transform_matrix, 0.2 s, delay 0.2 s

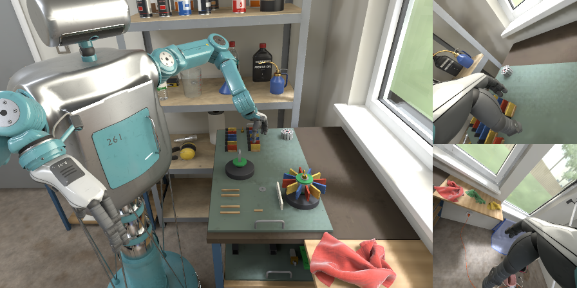R 390 -267 1178, 0 0 -100, 100 0 0, 96, tips 15 -12 123, 21 106 124, 4 106 125. L 281 529 931, -1 -1 -100, -1 -100 1, 71, tips 15 -6 125, 23 -92 126, 7 -92 125. Base. Camera 770 -412 1541, -52 68 -52, 81 58 -6
right matrix: 0.000 1.000 -0.001 0.390 1.000 0.000 0.001 -0.267 0.001 -0.001 -1.000 1.178; gripper: 0.096; thumb: 0.015 -0.012 0.123; index: 0.021 0.106 0.124; middle: 0.004 0.106 0.125
left matrix: 1.000 -0.007 -0.006 0.281 -0.007 -1.000 -0.006 0.529 -0.006 0.006 -1.000 0.931; gripper: 0.071; thumb: 0.015 -0.006 0.125; index: 0.023 -0.092 0.126; middle: 0.007 -0.092 0.125
base: 0.000 0.000 0.000

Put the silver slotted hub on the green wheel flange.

right matrix: 0.000 1.000 -0.001 0.390 1.000 0.000 0.000 -0.267 0.000 -0.001 -1.000 1.178
left matrix: 0.975 -0.223 0.002 0.296 -0.223 -0.975 -0.008 0.642 0.003 0.007 -1.000 0.911; gripper: 0.078; thumb: 0.015 0.000 0.125; index: 0.023 -0.093 0.125; middle: 0.007 -0.094 0.125
